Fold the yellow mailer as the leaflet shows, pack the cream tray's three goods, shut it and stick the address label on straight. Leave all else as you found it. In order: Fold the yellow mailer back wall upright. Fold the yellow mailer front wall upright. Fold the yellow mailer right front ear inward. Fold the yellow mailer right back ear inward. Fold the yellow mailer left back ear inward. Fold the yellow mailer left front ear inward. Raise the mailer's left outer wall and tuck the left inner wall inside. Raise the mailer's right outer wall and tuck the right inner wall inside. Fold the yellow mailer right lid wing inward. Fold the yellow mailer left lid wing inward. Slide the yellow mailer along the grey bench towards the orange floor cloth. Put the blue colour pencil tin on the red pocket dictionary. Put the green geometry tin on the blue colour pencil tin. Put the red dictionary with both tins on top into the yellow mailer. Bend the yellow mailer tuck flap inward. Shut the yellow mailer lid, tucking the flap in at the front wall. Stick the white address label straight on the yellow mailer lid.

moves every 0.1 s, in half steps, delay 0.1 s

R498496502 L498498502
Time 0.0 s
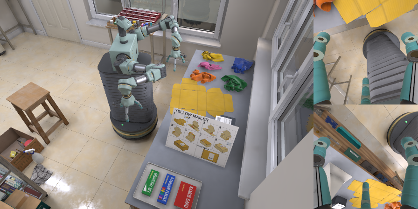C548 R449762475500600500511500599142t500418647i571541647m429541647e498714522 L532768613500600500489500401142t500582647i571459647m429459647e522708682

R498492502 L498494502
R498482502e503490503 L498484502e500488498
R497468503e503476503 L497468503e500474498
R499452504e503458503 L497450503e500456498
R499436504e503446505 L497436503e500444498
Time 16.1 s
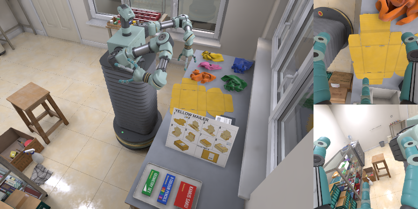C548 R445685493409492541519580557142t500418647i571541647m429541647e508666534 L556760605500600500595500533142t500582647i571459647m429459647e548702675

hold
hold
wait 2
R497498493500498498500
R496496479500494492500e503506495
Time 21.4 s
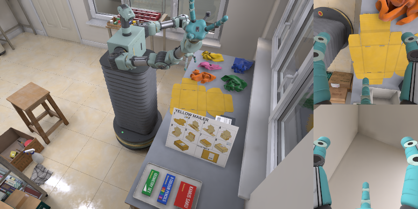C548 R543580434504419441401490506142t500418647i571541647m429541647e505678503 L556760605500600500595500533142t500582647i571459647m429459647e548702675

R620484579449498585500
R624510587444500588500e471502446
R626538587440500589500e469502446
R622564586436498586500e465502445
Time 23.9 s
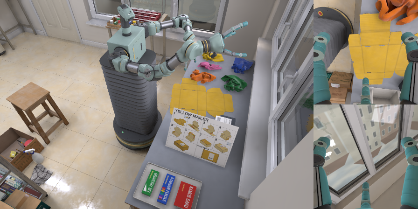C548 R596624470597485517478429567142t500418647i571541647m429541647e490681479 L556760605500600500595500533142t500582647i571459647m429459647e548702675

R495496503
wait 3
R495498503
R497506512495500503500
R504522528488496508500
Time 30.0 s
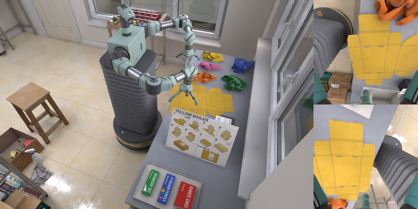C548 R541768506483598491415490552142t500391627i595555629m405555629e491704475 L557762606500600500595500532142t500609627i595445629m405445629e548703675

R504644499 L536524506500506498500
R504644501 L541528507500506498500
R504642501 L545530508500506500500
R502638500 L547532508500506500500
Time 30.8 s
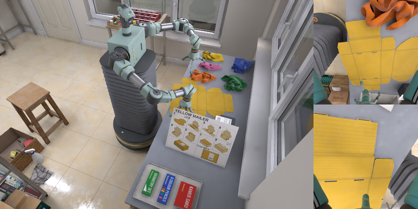C548 R543810506483598491415490552142t500391627i595555629m405555629e491734483 L571771608500600500596500526142t500609627i595445629m405445629e548711675

R502544498 L549532509500508498500
R491530502 L547532508
R467520509500504500500 L550534507500506500500
R443516516500508502500m501497502 L550534505500506500500
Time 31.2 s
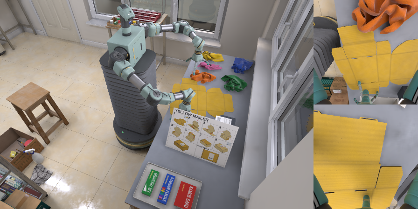C548 R543817506485598491415492552142t500391627i595555629m404558627e490739485 L579776609500600500597500523142t500609627i595445629m405445629e548715673

R426514521497510505500 L552534505500506500500
R416514520496510507500 L550532507500508498500
R411514522496510507500m504499503 L547532508
R411514522496510507500 L547530508500506498500
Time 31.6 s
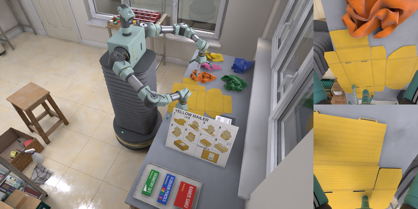C548 R536818509487599493417493556142t500390627i595555629m401555626e485739479 L587782611499600500598500520142t500609627i595445629m405445629e549719670

R411514522496510507500m506500504 L548532506500506500500
R412514520496510507500 L548532506500506500500
R412514518496512509500m507501504 L546530506500506498500
R411514515496512509500t500501501m508501505 L538526504498506498500
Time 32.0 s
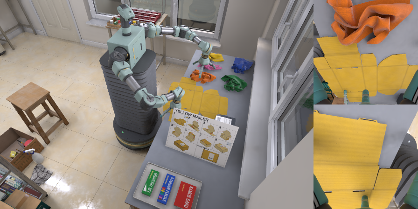C548 R525818512487599495421493561142t500390627i595555629m401554627e479739474 L595788612500600500599500516142t500609627i595445629m405445629e549722665

R408514510496512509500 L530520504
R411514503496512509500t500502501m508500505 L524516503500504498500
R422514493496514509500 L522514503
R439514487496512509500 L516510501
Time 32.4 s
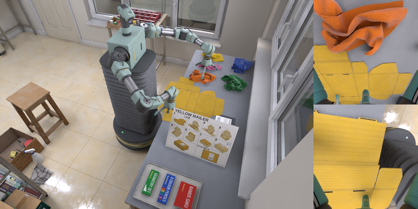C548 R513818514486599496426492567142t500390627i595555629m403556627e473739469 L601792613500600500599500513142t500609627i595445629m405445629e550725662

Rm507499505 L510506500500502500500
Rt500502501 L502500498
hold
Rm507497505
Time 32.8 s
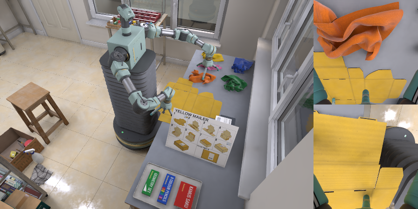C548 R508818513486599496430493571142t500391627i595555629m405557628e469739467 L603793613500600500599500512142t500609627i595445629m405445629e550726660

hold
Rm506496505
Rm506496505
hold
Rm506496505 L499496496
Rm506495505
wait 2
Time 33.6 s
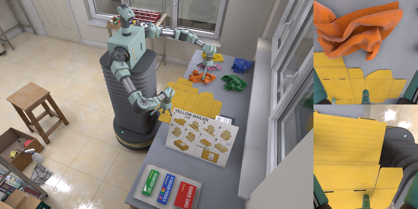C548 R508818513486599497430492571142t500391627i595555629m405556628e469739467 L603793613500600500599500512142t500609627i595445629m405445629e550726659

L494496501502500498500
Rm506495505 L477496511511498494500
L456496525523498491500
L433496536534498485500
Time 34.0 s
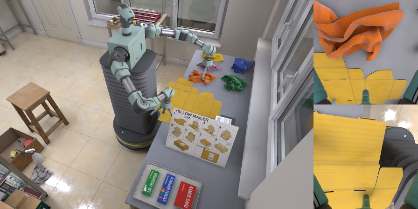C548 R508818513486599497430492571142t500391627i595555629m405556628e469739467 L602793614501600503599498512142t500609627i595445629m405445629e550726660

L417498543541498482500
Rm506495505 L408496545545498479500
Rm506494505 L404498545547496480500
L413510540543496483500
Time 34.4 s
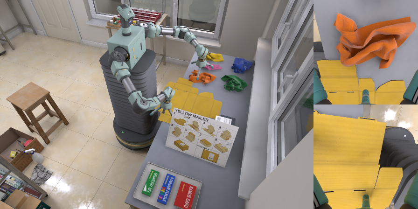C548 R507817513486599497429492570142t500391627i595555629m404556628e469739467 L590793621510597524598486512142t500609627i595445629m405445629e549724666

L427530535536496487500
Rm506495505 L451556526
L471572518
L489566522
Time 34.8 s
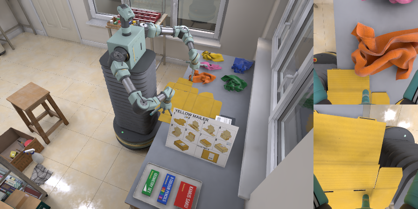C548 R507817513486599497429492570142t500391627i595555629m404555628e469739467 L580798627516590541597478510142t500609627i595445629m405445629e549723667

L502546529500500500500
L512524537
L519508543
L523502544
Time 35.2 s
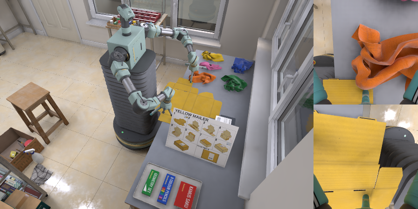C548 R507817513486599497429492570142t500391627i595555629m404555628e469739467 L580806632516590541597478511142t500609627i595445629m404445629e547729668

Rt500502502 L523498544
L522500542
L517498532m501501501
Rt500503502 L511484506500500500500
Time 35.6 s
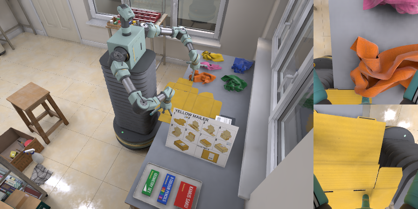C548 R507817513486599497430492570142t500390627i595555629m404555628e469739467 L584806638516590540597478511142t500609627i595445629m403444627e545729673

L509464479498502502500m503502503
L513440460485502505500
L518426447471504512500m502502502
L527430442464504515500m500501500
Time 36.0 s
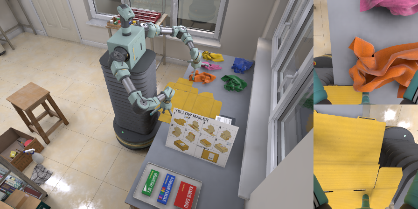C548 R507817513486599497430492571142t500390627i595555629m404555628e469739467 L586801636515592536597480511142t500609627i595445629m405445629e545727674

Rt500503502 L538444437462504516500m499500500
L558468421459504518500m499499499
Rt500504502m506496505 L574486408459502518500
L573498412464502517500
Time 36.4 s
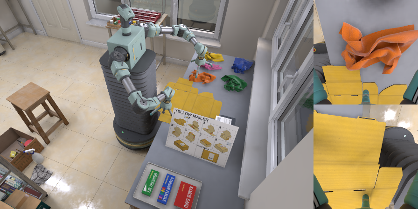C548 R507817513486599497430492571142t500390627i595555629m404555628e469739467 L592794625507598516599491512142t500609627i595445629m404445629e547723673

L557502427471502512500
L533500454
L515498477
L504496491496500499500
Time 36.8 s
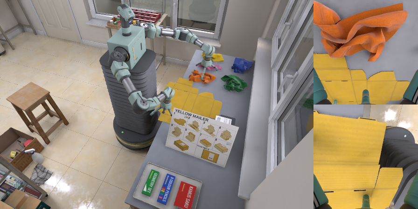C548 R507818513486599496429493571142t500391627i595555629m404556628e469739466 L601794614500600501599500511142t500609627i595445629m404445629e550726662

hold
Rt500503502m506494506
hold
R485516495496502507500
R487516495491502496500t500503502
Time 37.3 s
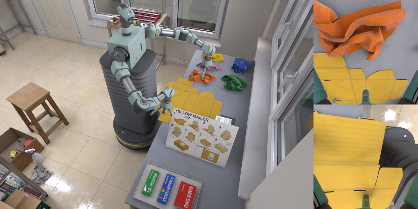C548 R507818513486599496429492570142t500391627i595555629m404556628e469739467 L602794614500600500599500512142t500609627i595445629m404445629e550726661

R486518497483502484500
R488518499475504472500t500502502
R488518499471504465500
R490520500469504463500
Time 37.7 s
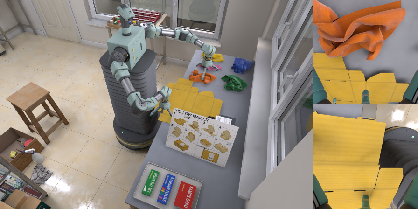C548 R507818513498600492430504571142t500391627i595555629m404556628e466740466 L602794614500600500599500512142t500609627i595445629m404445629e550726661

R492520500469504463500m508494507
R494520501467506462500 L499498504
R496522501467506462500
R498522502468508460500 L498504481495506503500
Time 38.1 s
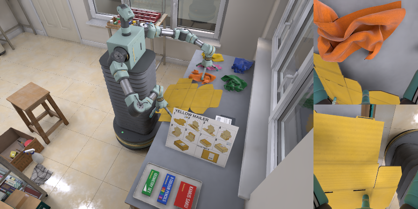C548 R507819514521596481434528570142t500391627i595555629m404555628e462744465 L601794614501600500599499512142t500609627i595445629m404445629e550726661

R500522500469508463500 L493510447489516506500
R502520498475506476500 L487514411484524509500
R503518497481506492500 L481514391479528512500
Rm505496505 L477512382481528512500
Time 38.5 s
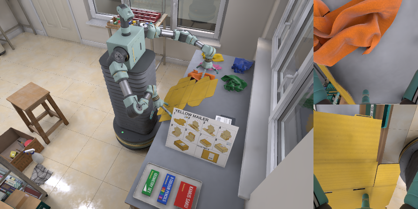C548 R507819515540587472443547567142t500390627i595555629m406554630e459750467 L600795606497600494600503504142t500609627i595445629m404445629e550727657

Rt500503502m505497504 L472508383481526512500
R506514493 L473506398483522511500
R506514493m505498504 L477502417486516509500
R508516492491506514500 L482494451493512505500
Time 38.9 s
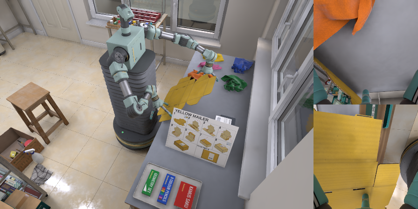C548 R507819515541587472444548567142t500391627i595555629m406554630e458751468 L596797588490598485599509489142t500609627i595445629m405445629e551730645

R510518492495504521500m504498504 L488486481498508502500
R512520490500502529500t500503502 L495488495498508500500
R512522490503502533500m504498504 L500498498500506500500
R512526490505500534500m505498504 L498504498500506500500
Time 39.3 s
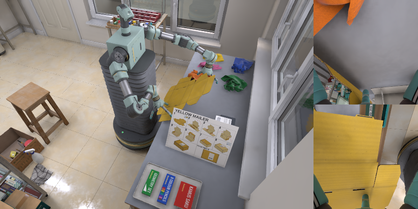C548 R507819514536590475441543568142t500391627i595555629m404554629e459749467 L595796584487598484598510484142t500609627i595445629m405445629e551731641

R512528492507498532500m505499504 L492506498500506500500
R510534492512496531500 L486506499502508500500
R508536492515496532500 L479506502503510497500m499499498
R506538493519496535500 L474512505505512495500m498498498
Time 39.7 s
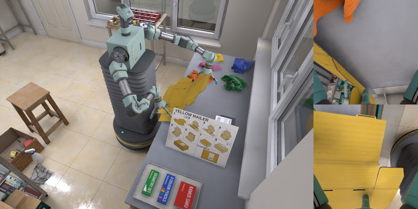C548 R507820514528595485435530569142t500391627i595555629m404555628e459746465 L593797584487598484598510481142t500609627i595445629m405446630e551731641

R501540496521496535500 L467518509508514492500m498498497
R498540498520498531500t500502502 L461522512510512492500
R496540501519498525500 L452520514510510492500m498497497e496506536
R495540503517500506500m507498506 L443512518508508493500m497496496
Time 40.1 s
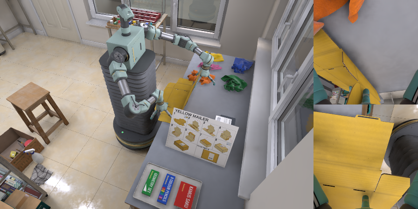C548 R508822514518598501430512570142t500392627i595555629m403555627e456742462 L589800585490599489597507475142t500609627i595445629m406447630e550733644

R497540503513500488500 L436506523506504493500
R497546503511502476500t500502502m507498505 L433504526506502493500
R499548504513502470500 L431508524508500492500m499496497
R500544502511502476500m507498505 L431512524510498490500m499496497
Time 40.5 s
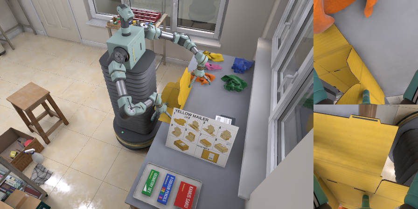C548 R509824514531595509431515571142t500391627i595555629m404555628e448744460 L579801588494600493596504474142t500609627i595445629m404446628e549733652

R500540502507500485500 L433516524513496488500
R498534502m506499505 L437522527513492488500
L441528528513490488500
R496528501499504512500t500503503m507500505 L450530524513492488500
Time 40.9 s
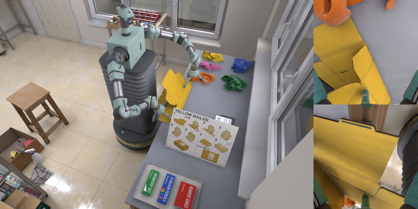C548 R510826515545589513434523572142t500390627i595555629m403554628e439748460 L569804592499600499597500477142t500609627i595445629m405444629e548734658

L459528518513494488500
R490522498506494518500 L473526510
R482516490511482523500t500504503m509500506 L480524506510502494500m498496497
R471508481515468526500 L487524503510504494500
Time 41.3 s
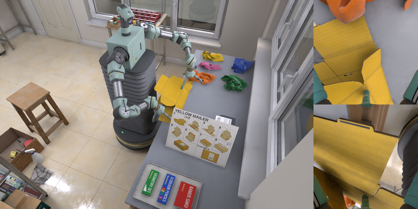C548 R510826515544589514433522571142t500390626i595555629m403554628e439748460 L564806595503600502598497482142t500609627i595445629m403446628e547735661

R465504474516460528500m509501505 L492522500m501497499
R467506472515460526500t500505504 L494520499511502494500
R471510475513464523500m504501503 L494518499m504500503
R474512478509468523500t500506504m501500501 L496516499512502492500m504500502
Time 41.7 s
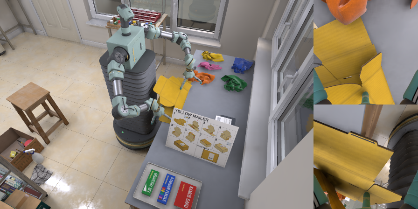C548 R506824511535591523420516558142t500390626i595555629m411555632e439740456 L563808595503600503598497481142t500609627i595445629m402442625e546736661

R476514478507470522500m497500499 L496518501m504501503
R478516477505470522500m495500497 L496522501512502490500m504502503
R478516477505468522500m494500496 L496524501m504503503
R478516477504470521500 L496526501515502489500m504503504
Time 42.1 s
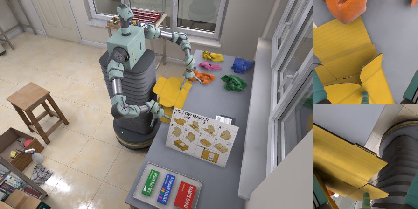C548 R504824507528592527411514544142t500390627i595555629m407555631e439735454 L563808595503600502598497481142t500609627i595445629m403442626e546736661

R478516477504470521500 L498528502m504504504
R480516471504464521500 L498534502517502487500m504504504
R479516467501458523500t500506504 L498538502519502486500m505505505
R482516471502466521500 L498540502522500484500m506506505
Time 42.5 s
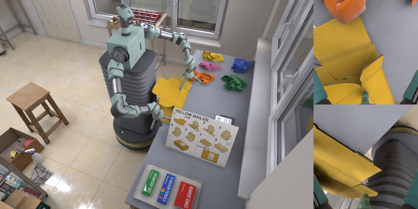C548 R502823503522593530405513528142t500390627i595555629m405555629e439732453 L563809595504600502598497480142t500609627i595445629m403442626e546737661

L498540502m506507506
R489518494504490519500
R490518500 Lm507509507
Lm507510507
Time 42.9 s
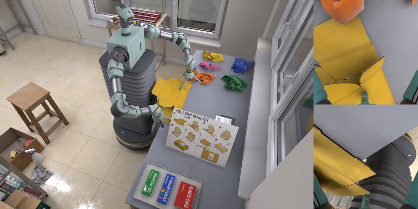C548 R501823500517593531402512517142t500391627i595555629m405555629e440730452 L563810594504600501598497479142t500609627i595445629m403441626e546737660

Lm507511507
Lm507511507
L499534506m507512507
Lm507512507
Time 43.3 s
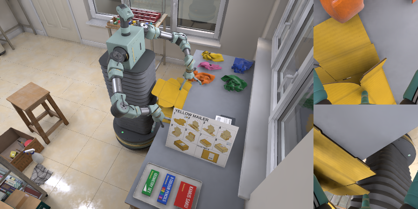C548 R501823500517593531402512516142t500391627i595555629m405555629e440730452 L563810594503600501598497479142t500609627i595445629m404441627e546738660

Lm506513507
Lm506514507
hold
Lm507514507
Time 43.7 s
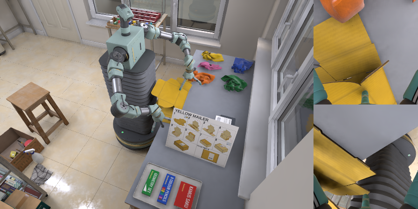C548 R501823500517593531402512516142t500391627i595555629m405555629e440730452 L562810594503600501598497478142t500609627i595445629m404443627e546738660

Lm507514507
Rt500507505 Lm507514507
Lm506515507
hold
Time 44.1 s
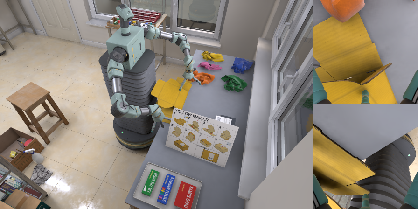C548 R501823500517593531402512516142t500391627i595555629m405555629e440730452 L562810594504600501597497478142t500609627i595445629m405444628e546738660

hold
hold
Lm506515507
hold
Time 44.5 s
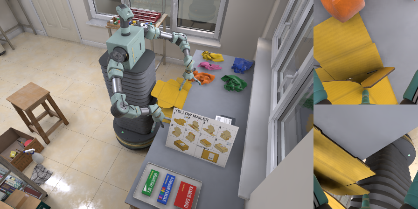C548 R501823500517593531402512516142t500391627i595555629m405555629e440730452 L562811594504600502597497477142t500609627i595445629m404444628e546738660

hold
hold
hold
hold
